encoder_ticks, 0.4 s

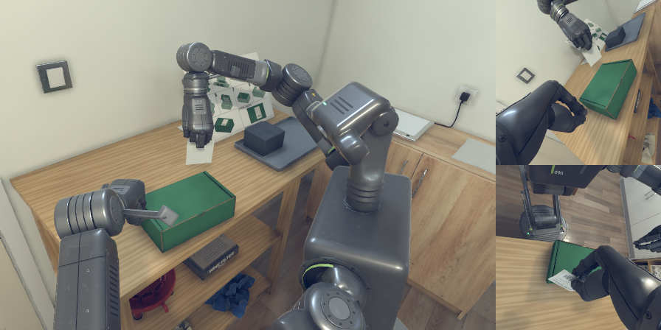R joints 128 28 -94 76 131 -102 -76, 484 -128 1068, 22 -25 -94, -62 71 -33, 0, tips 15 37 123, 23 46 124, 5 47 121, -10 43 56, -22 41 51. L joints 113 67 -79 113 118 -56 -16, 461 166 1041, 14 -28 -95, -43 85 -31, 0, tips 14 -39 124, 23 -47 125, 7 -50 125, -10 -41 61, -22 -40 55. Torso joints 183. Base. Camera 94 545 1531, 29 -78 -56, -91 -40 9
3510,2363,983,2915,3537,887,1184,0,15,37,123,23,46,124,5,47,121,-10,43,56,-22,41,51,3329,2806,1152,3332,3394,1413,1868,0,14,-39,124,23,-47,125,7,-50,125,-10,-41,61,-22,-40,55,183,0,0,2048

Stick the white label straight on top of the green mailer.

3480,2269,1023,2861,3518,840,1039,0,18,69,106,18,33,117,5,37,115,-10,43,56,-21,41,52,3329,2806,1152,3332,3394,1414,1869,0,14,-43,123,24,-49,125,7,-49,125,-10,-41,61,-21,-40,56,183,0,0,2048
